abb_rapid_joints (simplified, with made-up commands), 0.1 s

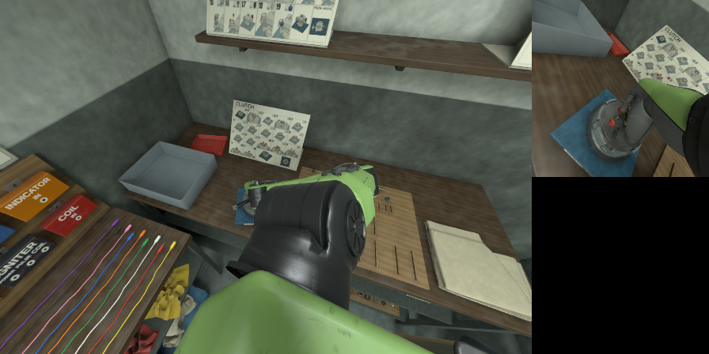R joints -37 51 124 -72 88, 299 -407 97, 2 -2 -100, 63 -78 3, 5, tips 17 33 106, 18 62 108, 7 43 73, -10 40 66. Torso joints 869. Base. Head -66 52. Camera 80 -69 767, 25 -56 -79, -91 -41 0
MoveAbsJ [-36.7,51.1,123.7,-72.3,88.1], v10, fine, tool0;
g_MoveTo 4.7;
Set_thumb [17.4,32.8,105.8];
Set_index [17.8,61.9,108.2];
Set_middle [6.6,43.2,73.3];
Set_ring [-9.9,40.4,65.9];
Set_torso [868.6];
Set_base [0.0,0.0,0.0];
Set_head [-66.0,52.1];

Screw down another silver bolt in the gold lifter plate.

MoveAbsJ [-39.3,54.2,123.4,-67.3,87.8], v200, fine, tool0;
Set_thumb [17.5,32.0,106.4];
Set_index [18.0,61.0,108.1];
Set_middle [6.5,43.2,73.6];
Set_ring [-9.9,40.5,65.4];
